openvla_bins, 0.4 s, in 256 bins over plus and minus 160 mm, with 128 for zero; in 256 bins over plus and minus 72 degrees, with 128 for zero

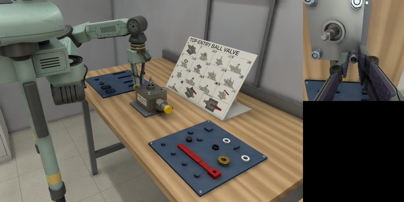R -56 -93 1090, 1 89 46, -82 27 -50, 16. Base. Camera 534, 0 -89 -46

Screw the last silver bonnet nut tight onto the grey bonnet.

127 128 128 129 207 169 29 128 128 128
